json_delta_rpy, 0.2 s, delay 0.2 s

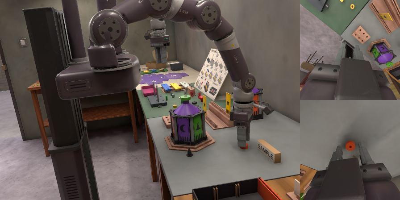R 498 -126 30, -1 0 -100, 63 78 -1, 50. L 291 331 298, 0 0 -100, 52 -85 0, 26. Base. Camera 84 -974 475, 9 96 -27, 99 -13 -11

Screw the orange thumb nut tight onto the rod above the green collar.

{}
